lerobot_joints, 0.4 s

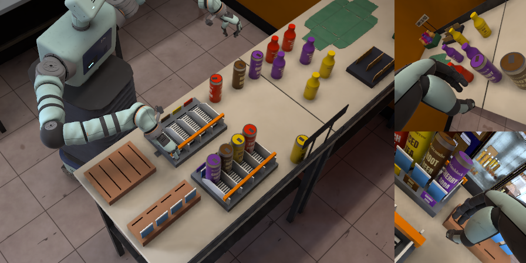R joints 94 71 -73 102 86 -82 98, 622 -228 126, 8 9 -99, 97 -22 6, 19, tips 13 24 104, 20 55 105, 5 55 105. L joints 119 88 -92 108 107 -100 110, 551 341 213, 0 0 -100, -83 -56 0, 23, tips 13 -22 104, 20 -57 105, 5 -57 105. Torso joints 178. Base. Camera 1129 -915 1511, -29 49 -82, 86 51 0
{"right_j1.pos": 94.3, "right_j2.pos": 70.7, "right_j3.pos": -72.7, "right_j4.pos": 102.1, "right_j5.pos": 85.5, "right_j6.pos": -81.5, "right_j7.pos": 97.8, "right_grip.pos": 24, "right_thumb_x.pos": 12.6, "right_thumb_y.pos": 23.6, "right_thumb_z.pos": 104.3, "right_index_x.pos": 19.8, "right_index_y.pos": 55.1, "right_index_z.pos": 105.4, "right_middle_x.pos": 5.1, "right_middle_y.pos": 55.3, "right_middle_z.pos": 105.0, "left_j1.pos": 119.4, "left_j2.pos": 87.6, "left_j3.pos": -91.7, "left_j4.pos": 108.0, "left_j5.pos": 107.2, "left_j6.pos": -100.2, "left_j7.pos": 110.4, "left_grip.pos": 28, "left_thumb_x.pos": 12.6, "left_thumb_y.pos": -21.7, "left_thumb_z.pos": 104.4, "left_index_x.pos": 20.3, "left_index_y.pos": -57.2, "left_index_z.pos": 105.3, "left_middle_x.pos": 5.3, "left_middle_y.pos": -57.0, "left_middle_z.pos": 105.5, "t1.pos": 178.4, "forward.pos": 0.0, "left.pos": 0.0, "turn_left.pos": 0.0}

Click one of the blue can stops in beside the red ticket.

{"right_j1.pos": 95.4, "right_j2.pos": 61.0, "right_j3.pos": -71.6, "right_j4.pos": 73.0, "right_j5.pos": 89.4, "right_j6.pos": -79.3, "right_j7.pos": 77.5, "right_grip.pos": 24, "right_thumb_x.pos": 12.3, "right_thumb_y.pos": 23.3, "right_thumb_z.pos": 104.4, "right_index_x.pos": 19.8, "right_index_y.pos": 55.2, "right_index_z.pos": 105.4, "right_middle_x.pos": 5.1, "right_middle_y.pos": 55.4, "right_middle_z.pos": 105.0, "left_j1.pos": 119.4, "left_j2.pos": 87.6, "left_j3.pos": -91.7, "left_j4.pos": 108.0, "left_j5.pos": 107.2, "left_j6.pos": -100.2, "left_j7.pos": 110.4, "left_grip.pos": 28, "left_thumb_x.pos": 12.2, "left_thumb_y.pos": -20.9, "left_thumb_z.pos": 103.9, "left_index_x.pos": 20.3, "left_index_y.pos": -57.1, "left_index_z.pos": 105.3, "left_middle_x.pos": 4.6, "left_middle_y.pos": -57.3, "left_middle_z.pos": 105.2, "t1.pos": 178.4, "forward.pos": 0.0, "left.pos": 0.0, "turn_left.pos": 0.0}
